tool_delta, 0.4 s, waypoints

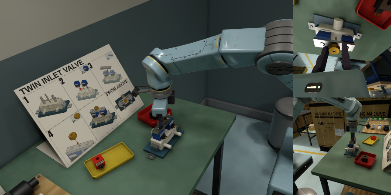R 4 502 666, 0 100 0, 17 0 99, 35. Base. Camera 603, -6 53 84, 99 11 0

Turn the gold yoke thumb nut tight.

R514493500501500389500 B500500500
